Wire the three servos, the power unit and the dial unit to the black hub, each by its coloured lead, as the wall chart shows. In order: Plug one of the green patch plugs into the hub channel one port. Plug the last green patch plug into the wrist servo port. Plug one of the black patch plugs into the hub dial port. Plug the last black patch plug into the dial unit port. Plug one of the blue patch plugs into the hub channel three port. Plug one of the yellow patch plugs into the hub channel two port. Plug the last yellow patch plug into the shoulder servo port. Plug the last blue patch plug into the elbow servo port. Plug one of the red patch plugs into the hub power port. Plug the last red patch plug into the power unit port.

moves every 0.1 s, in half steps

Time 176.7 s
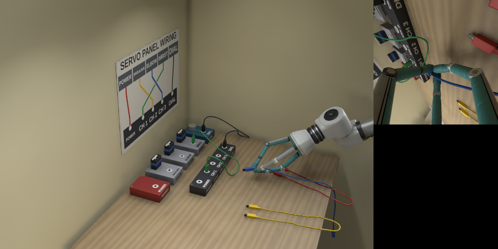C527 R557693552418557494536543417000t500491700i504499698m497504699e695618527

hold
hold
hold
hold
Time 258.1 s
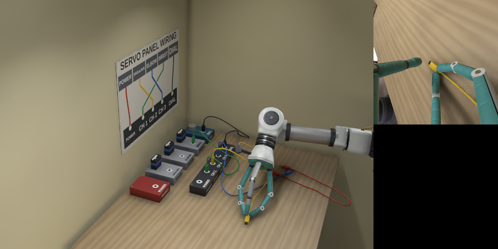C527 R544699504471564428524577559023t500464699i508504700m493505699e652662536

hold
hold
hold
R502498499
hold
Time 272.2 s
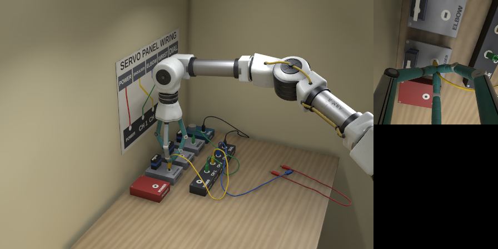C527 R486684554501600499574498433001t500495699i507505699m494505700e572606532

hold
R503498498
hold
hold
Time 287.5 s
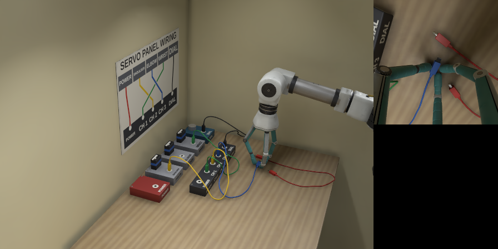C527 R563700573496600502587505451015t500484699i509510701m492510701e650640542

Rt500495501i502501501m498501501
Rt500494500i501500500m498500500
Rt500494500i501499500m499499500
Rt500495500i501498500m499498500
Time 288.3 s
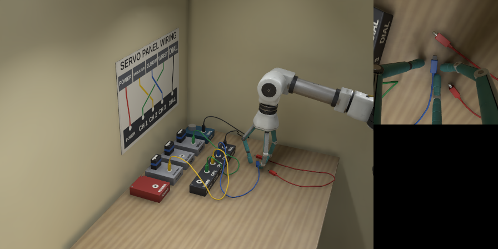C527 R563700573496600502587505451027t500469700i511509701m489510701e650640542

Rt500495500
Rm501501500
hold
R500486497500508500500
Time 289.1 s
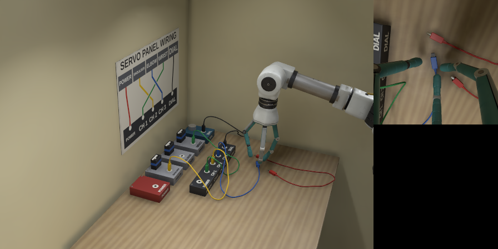C527 R562695573497600503571504430030t500465700i512508701m489509701e649639543

R494494492497616500500i502499499
R496498491497620500500
R494500492499622498500
R494498492499602498500
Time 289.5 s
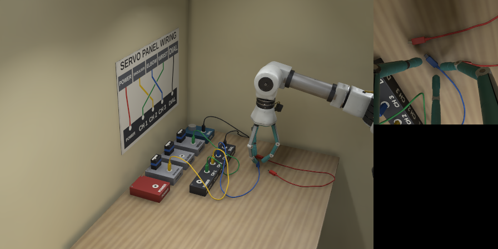C527 R562695572499600502513503401031t500465700i513508700m487508700e647637543

R498498494499566498500
hold
hold
hold
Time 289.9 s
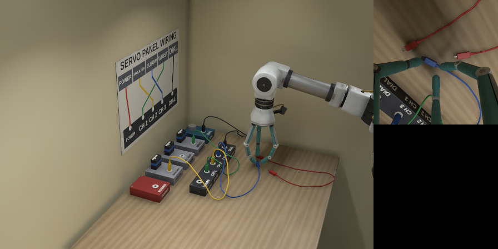C527 R561695571500600502493502400031t500465700i513508700m487508700e646637544

hold
R502510496500496500500
R502520496500494500500
R504528495500494500500
R502524496
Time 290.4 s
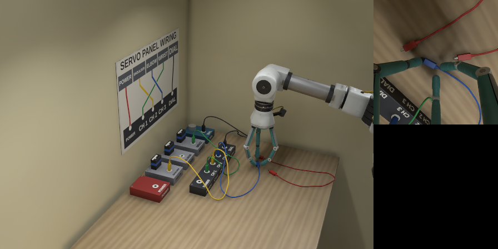C527 R561698571500600502495502400031t500465700i513508700m487508700e646637544

R502520496500496500500
R502514496
hold
Rt500500499m500499499
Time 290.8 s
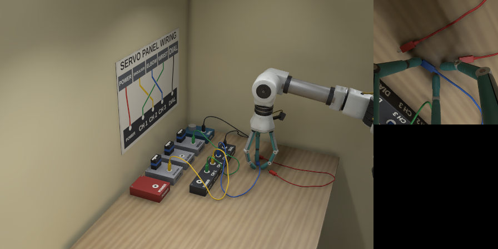C527 R562701571500600502496502400032t500464700i513508700m487508700e647638543

Rt500501499
Rt500502499m499499499
Rt500503500m499500500
Rt500504500i500499499
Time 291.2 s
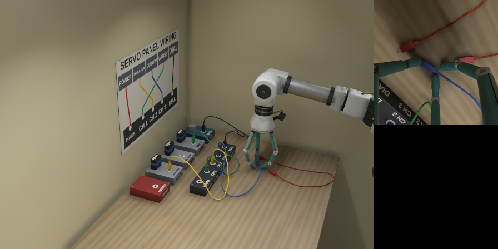C527 R562701571500600502497502400032t500464699i513508700m487507699e647638543

Rt500503501
hold
Rt500499501i500501500
Rt500496501i500501501m501501501
Rt500494501i492496501m510496501
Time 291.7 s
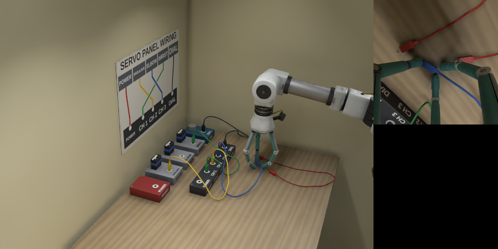C527 R562701571500600502497502400030t500466700i513508699m487507699e647638543

Rt500493500m509497502
R502500499t500497499m509497502
Rt500502499i497498499m510495500
Rt500504500m510495498
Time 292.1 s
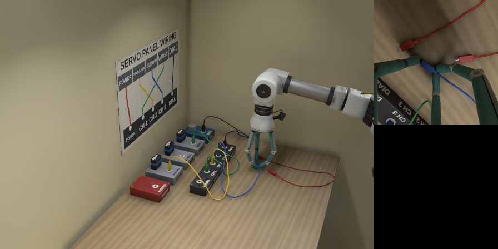C527 R561700570500600502497502400022t500461700i506503700m496504702e647638544

Ri499500500m508495496
Rt500503500m499499497
Rt500504499i499500500m494502498
Rt500506499i498500499m496502499
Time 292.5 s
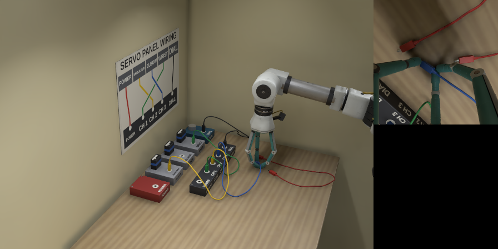C527 R561701571500600502497502400019t500464700i507504700m497501699e647638544

Rt500506499i497499499m498502501
Rt500504499i497499499
Rt500500499i497499499m501500501
Rt500495501i498499500
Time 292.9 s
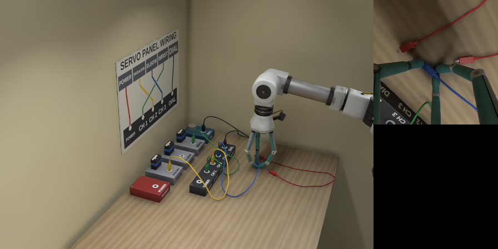C527 R562701571500600502497502400017t500468698i505503699m494504699e647638544

Rt500492502i499500500m501499501
Rt500496501i501500500
Rt500501500
hold
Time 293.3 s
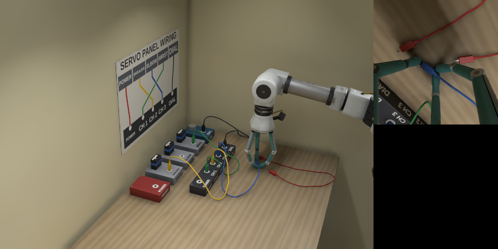C527 R561701571500600502497502400021t500463700i506503700m495503700e647638544

R503500498503500500500i499500500m500499500
R504496495517500500500m500499499
R501492492532502499500t500502500
R502490489543502498500t500501500m500499499
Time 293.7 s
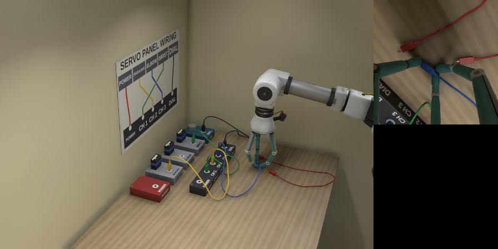C527 R562701571500600509496509400020t500464700i506503700m494503699e648638543

R499488486546502499500i499500500m500500499
R499490486549500499500i499500500
R499494486549500499500m500500501e503490500
R499498486548500497500m501500501e498492501
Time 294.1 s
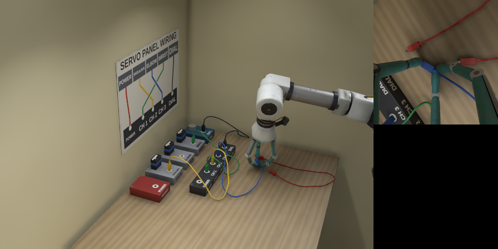C527 R562699571501594534496535406020t500465700i506503700m494503699e650639542

R499500486548500497500e491488504
R499500486548502497500e485494506
R501502487549502499500e480494507
R501502487549502499500
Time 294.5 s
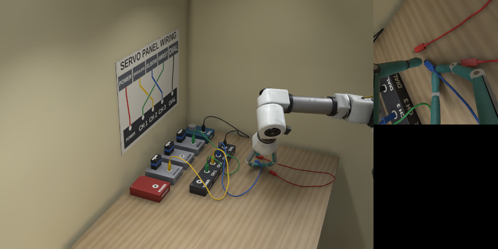C527 R562699571503581558496558419019t500465700i506503700m494503700e648638543

R501502487548500497500
R501504487548500497500
R501504487543500498500
R501502492532500499500
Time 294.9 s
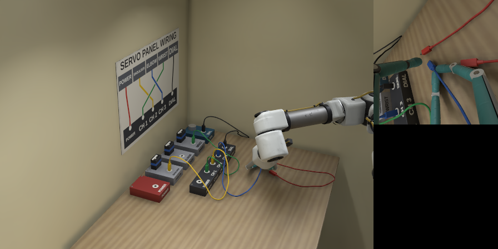C527 R562699570504566575497575434019t500465700i506503700m494503700e641635545

hold
hold
hold
R500498497
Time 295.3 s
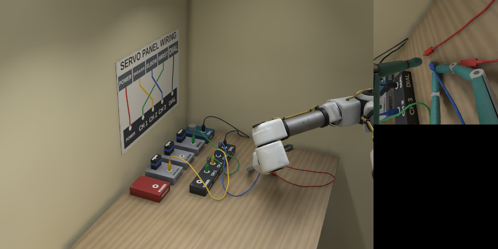C527 R562699570504557582497582443019t500465700i506503700m494503700e638634546

hold
hold
hold
hold
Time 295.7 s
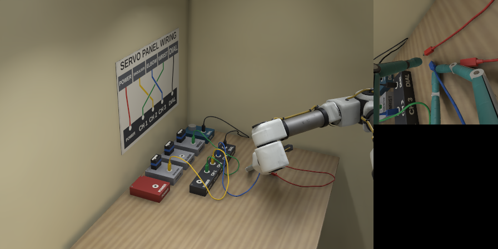C527 R561699570504557582497582443019t500465700i506503700m494503700e638633546

Rt500507501i502501500m498501500
hold
Rt500507501
Rt500509500
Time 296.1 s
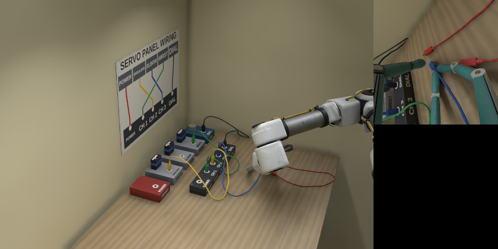C527 R561699570504557582497582443017t500472701i507505700m493504700e638633546

Rt500509500
Rt500510499
Rt500508499
hold
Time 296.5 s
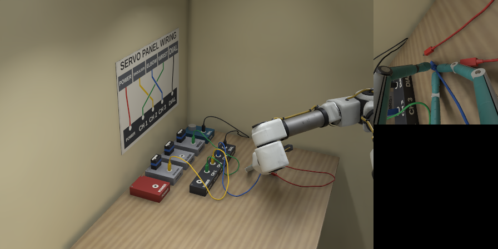C527 R561699570504557582497582443009t500485700i508505700m492504700e638633546

hold
hold
Rt500508499i495497498m505498498
hold
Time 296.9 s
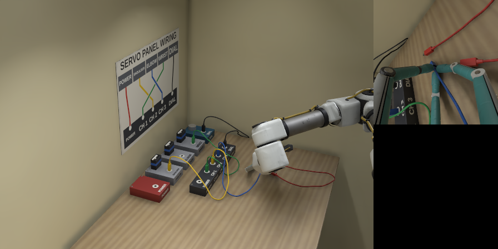C527 R561699570504557582497582443002t500491699i506504699m495503699e638633546

Rt500507499
Rt500509498i495495497m504497498
Rt500510498i493493496m506496497
Rt500511497i492491495m507494496
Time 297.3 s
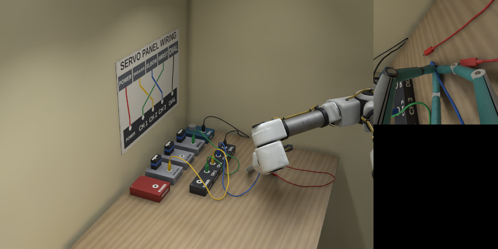C527 R561699570504557582497582443001t500493700i505505699m495504699e638633546

Rt500512496i491488495m508492496
Rt500513495i492487495m509490495
Ri493485495m509489495
hold
hold
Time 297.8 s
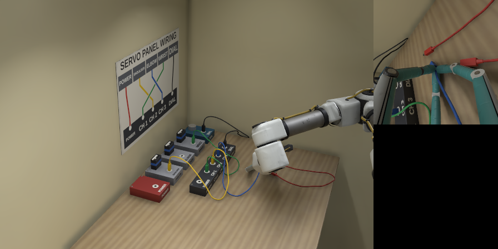C527 R561699570504557582497582443000t500493700i505504699m495503699e638633546

hold
R500460500490488493500
R500422503481474487500
R498388504473462483500
R498378504470456480500
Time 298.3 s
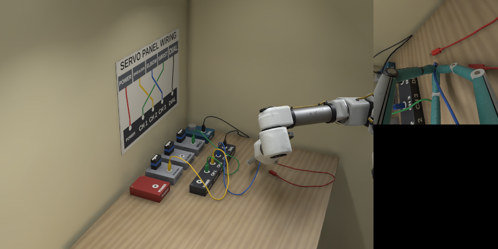C527 R561690570499564577508577436000t500493700i505504699m495503699e646637544

R491378504469454478500
R482380506468452476500
R462388506465450476500
R438398506464448474500
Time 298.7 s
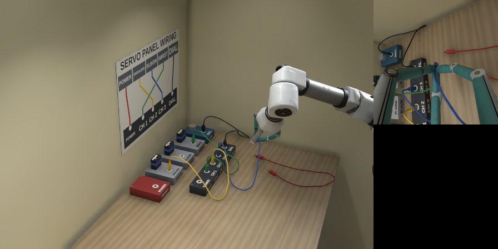C527 R558673571490578562534561429000t500493700i505504699m495503699e649639543

R409414507463446473500
R386428507463444473500
R370440508463446473500
R364452510462446476500
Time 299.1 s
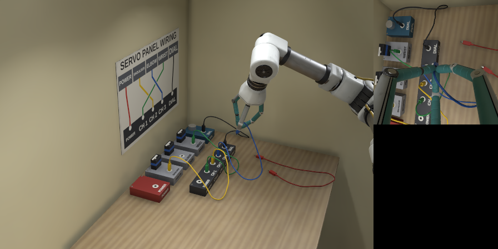C527 R541661571488591540564538433000t500493700i505504699m495503699e633626547

R361474517465450476500
R361496523466452478500e345426487
R361514527469454481500
R364530530470458482500
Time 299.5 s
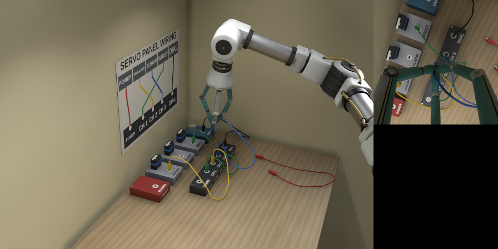C527 R519660573494598518584515448000t500493700i506504699m495502699e609611545

R378538527474462484500
R394542525479468485500e324486438
R414546521485472489500e333504434
R435558516490480493500t500504498i496498498m502501499e363526441
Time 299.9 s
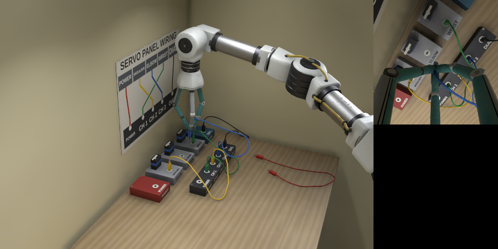C527 R500667576501600502593499464000t500493700i506503699m496501699e580608536

R457570509492486496500t500507497i493497497e405542455
R481578504t500509496i491496496m503500499e449548481
R494572502t500512495i489494495m504499498
R502546499t500513495i489492495m506497498
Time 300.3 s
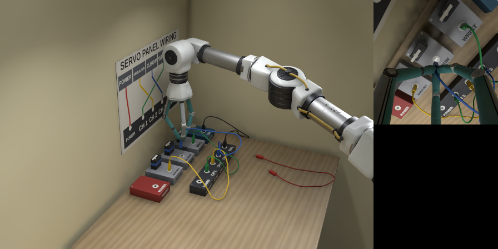C527 R494679578504600498595496470000t500494699i506505699m496503698e570613532

Ri490491495m507496497
hold
R504498495501500502500
hold
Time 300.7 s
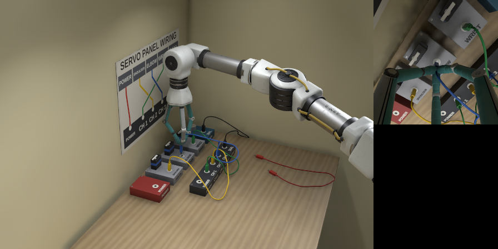C527 R494682578503600499595496470000t500496698i506505699m495504698e571614533

Rt500501500i496495498m502498499
Ri494492497
Ri493489496
Rt500504499i492487495m504496499
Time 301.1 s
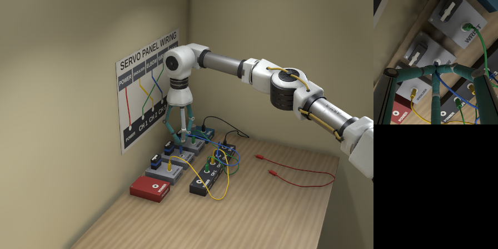C527 R495682578503600499595497470000t500494699i506504699m495503698e571614533

Rt500506499i492487495m503498500
Rt500509498m502499500
hold
R504500495500512500500
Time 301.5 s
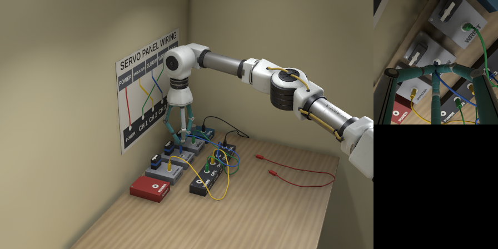C527 R495682578503600499595497470000t500494700i506504700m496503699e571614533

R507504492500528500500
R509508491500546500500
R510510490500554500500
R510508493500546500500
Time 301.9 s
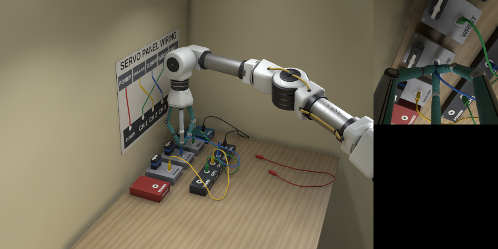C527 R495683577503600498588497452000t500494700i506504700m495503699e573614534

R508504494500530500500
hold
hold
hold
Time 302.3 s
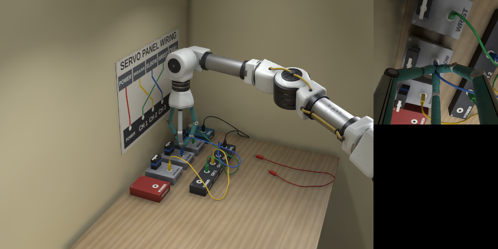C527 R496684577502600498581497441000t500494700i506504700m496503699e574614535

hold
R502500496500506500500
R503502498500514500500
hold
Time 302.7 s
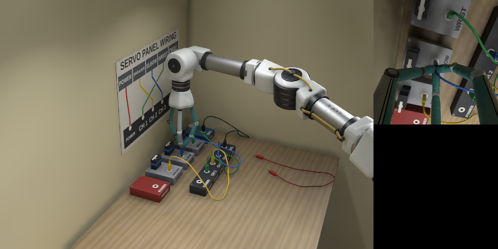C527 R496684577502600498578497437000t500494700i506504700m496503699e574614535

hold
hold
hold
R503502498500508500500
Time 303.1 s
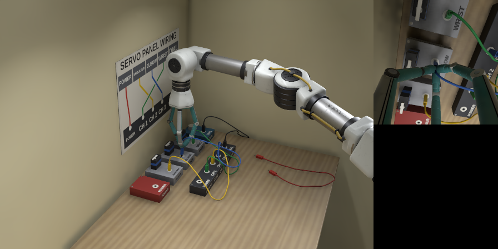C527 R496684577502600498577497436000t500494700i506504700m496503699e574614535

R503502498500514500500t500504498i494496497m502498498
R503502498500514500500t500504497i493495496m503497497
Rt500505497i492494496m504496497
Rt500507496i490492495m505495497
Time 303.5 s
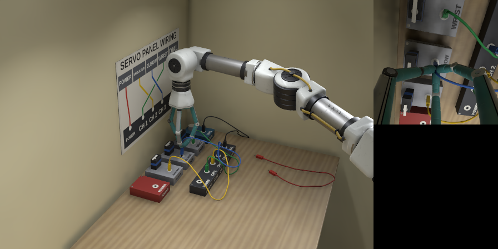C527 R496684577502600497572497431000t500493699i506504699m496503698e574614535

Rt500510497i489492495m506494498
Rm507493498
hold
R502504496
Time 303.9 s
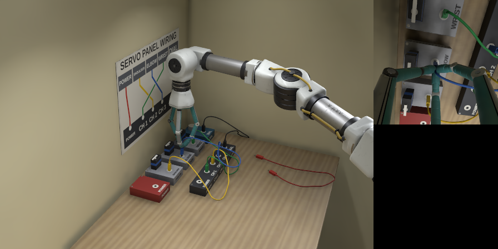C527 R496684577502600497572497430000t500494699i506504699m496502698e574614535

R502508496
R502512496
R502516496
R502520496t500503500i496497499m501499500
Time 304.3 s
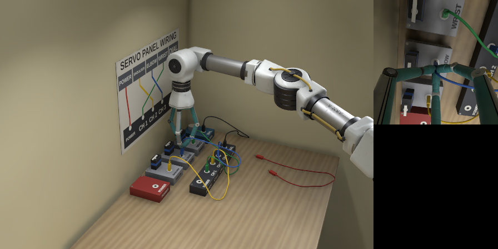C527 R496685577501600498572497430000t500493699i507504699m497502698e573615535

R502526496500500497500t500506499i493496497
R502530496t500509498i489494496m501498499
R502526496t500511497i490491495m501499500e490510493
R505528496t500511496i491489495
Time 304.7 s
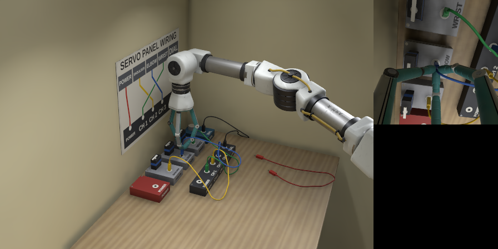C527 R495686577502600498572497430000t500494699i506506699m497502697e573615534

Rt500511496m501497501
R504528499
hold
hold
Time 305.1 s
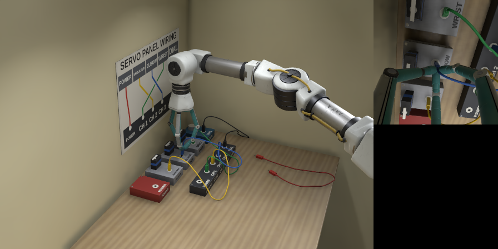C527 R496686577502600498571497430001t500496698i506508698m495503699e572615534

hold
hold
Ri495491498
Rm503497499
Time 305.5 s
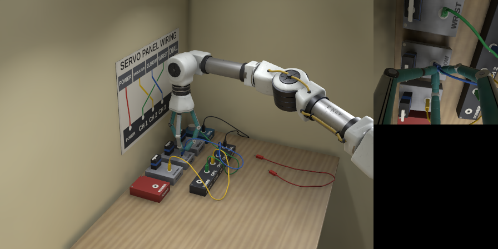C527 R496688577503600498572496430003t500497698i508512699m495502699e572615534

Ri493489497
Ri491488496
hold
hold
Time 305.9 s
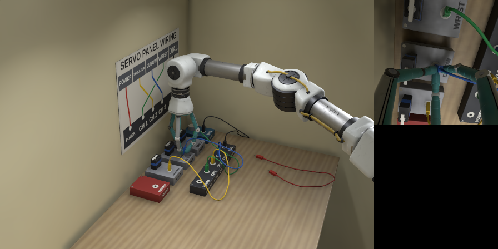C527 R496690577503600498572496430004t500497698i508511700m494503700e573616535

R502496496
R502496499
R500498500
R500498500
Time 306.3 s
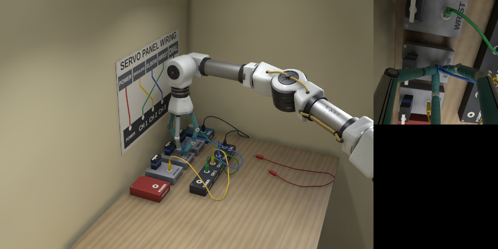C527 R495690578503600498572496430004t500497698i508511700m494503700e572616534

hold
hold
hold
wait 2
R502500496
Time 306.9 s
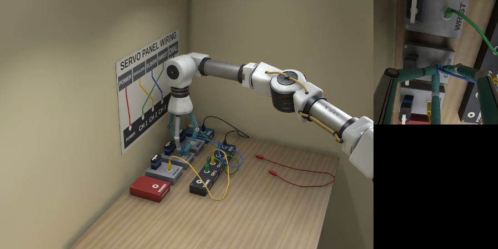C527 R495690578503600498572496430004t500496698i508511700m494503700e572616534

R504500495
hold
hold
hold
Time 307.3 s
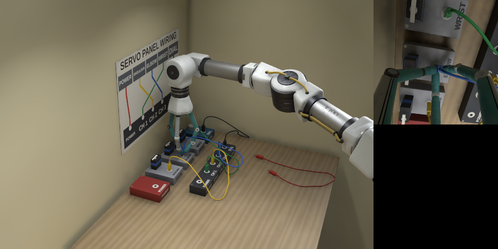C527 R495690578503600498572496430004t500497698i508511700m494503700e572616534

R502500496504500499500
R501500494510500497500
R500500493514500495500
R499498491515500494500
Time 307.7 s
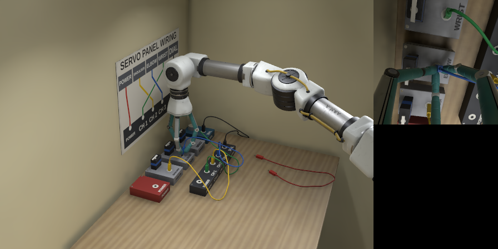C527 R495690578504600502572499430004t500497698i508511700m494503700e572615534

R499498491515500494500
R499498491515500494500
hold
hold
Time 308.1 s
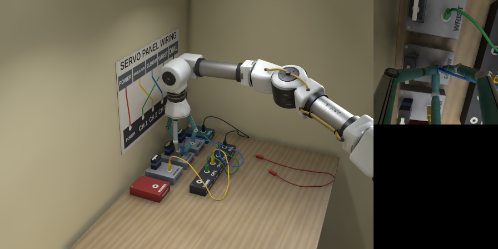C527 R495690577508599510572501430004t500497698i508511700m494503700e572612533

hold
R502498496502500499500
hold
hold
